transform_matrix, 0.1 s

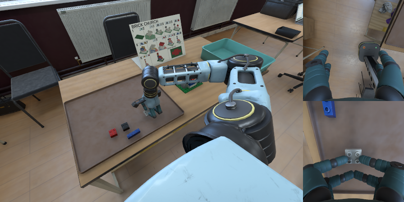R 372 -305 38, 0 0 -100, 99 -17 0, 20, tips 19 -18 108, 19 18 109, -19 6 108, -19 -6 107. L 397 338 314, 0 0 -100, 0 -100 0, 112, tips 19 66 131, 19 -66 131, -19 -66 131, -19 66 131. Head -44 50. Camera 108 -54 557, 46 -45 -77, -70 -72 0
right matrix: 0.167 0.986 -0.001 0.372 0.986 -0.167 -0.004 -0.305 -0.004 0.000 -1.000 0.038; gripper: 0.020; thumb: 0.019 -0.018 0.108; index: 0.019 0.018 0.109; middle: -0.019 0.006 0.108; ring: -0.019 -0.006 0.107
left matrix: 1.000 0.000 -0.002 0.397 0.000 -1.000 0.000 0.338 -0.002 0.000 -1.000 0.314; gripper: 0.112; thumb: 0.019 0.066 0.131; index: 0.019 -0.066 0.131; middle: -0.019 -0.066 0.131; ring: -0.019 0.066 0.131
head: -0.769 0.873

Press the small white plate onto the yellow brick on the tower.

right matrix: 0.167 0.986 -0.001 0.373 0.986 -0.167 -0.004 -0.326 -0.004 -0.001 -1.000 0.060; gripper: 0.005; thumb: 0.019 -0.014 0.106; index: 0.019 0.011 0.105; middle: -0.019 0.001 0.105; ring: -0.019 -0.001 0.104
left matrix: 1.000 0.001 -0.002 0.397 0.001 -1.000 -0.001 0.338 -0.002 0.001 -1.000 0.314
